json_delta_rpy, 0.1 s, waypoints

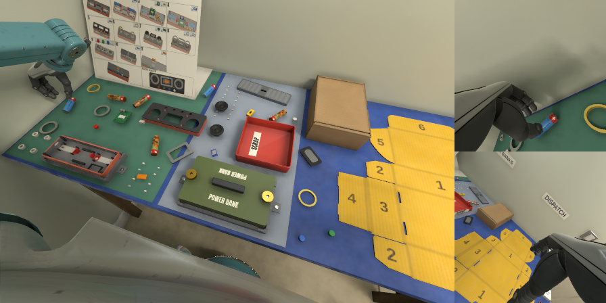R 314 -453 313, 0 0 -100, 100 0 0, 96, tips 15 -12 123, 21 106 124, 4 106 125. L 457 687 56, -7 18 -98, 35 -92 -19, 25, tips 15 -27 124, 24 -67 126, 6 -67 125. Base. Head 18 57. Camera 158 22 469, 52 17 -84, 31 -95 0

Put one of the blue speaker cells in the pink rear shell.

{"right": {"rotation": {"roll": -0.2, "pitch": -0.1, "yaw": 0.0}}, "left": {"position": {"x": -2.1, "y": 6.3, "z": -15.5}, "thumb": {"thumb_x": -0.2, "thumb_y": 0.5, "thumb_z": -0.5}, "index": {"index_x": -0.7, "index_y": 0.4, "index_z": -0.4}, "middle": {"middle_x": 0.0, "middle_y": -0.2, "middle_z": -0.3}}, "base": {"forward": 0.1, "left": -0.1, "turn_left": 0.0}, "head": {"pan": -0.5, "tilt": -0.3}}
